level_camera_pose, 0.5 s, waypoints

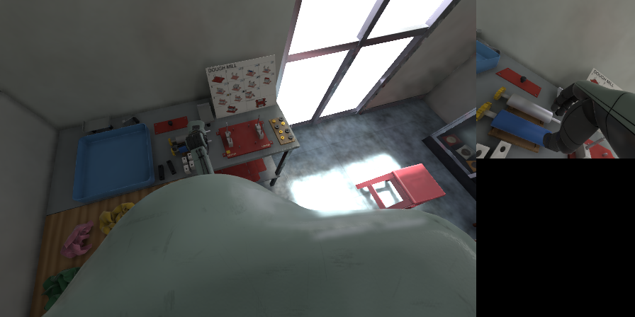R -222 822 548, -7 98 20, -17 -20 96, 50, tips 19 22 149, 31 91 150, 8 91 150, -13 48 80. Base. Camera 1751, 0 89 45, 100 0 0
R444705387493598520483480596050t500500500i500500500m500500500r500500500 B500500500

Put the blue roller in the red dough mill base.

R435716385493597521468477592051
